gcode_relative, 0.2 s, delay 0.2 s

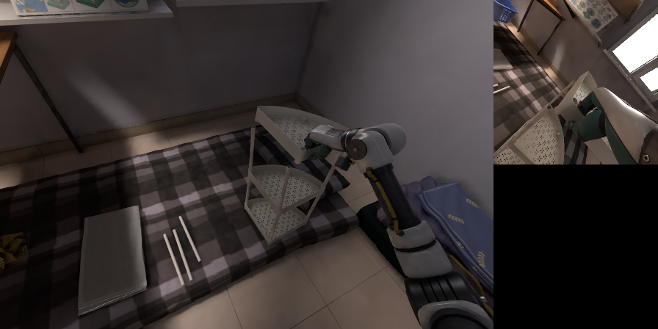R 620 -393 735, 27 0 -96, 87 42 25, 0, tips 17 38 124, 21 51 126, 5 49 123, -12 47 122, -26 48 108. Base. Head -17 32. Camera 214 -31 1208, 63 -25 -73, -28 -96 8

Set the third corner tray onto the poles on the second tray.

G91 G1 X-0.2 Y1.0 Z-2.3 A-0.6 B-0.2 C0.0 S0.0
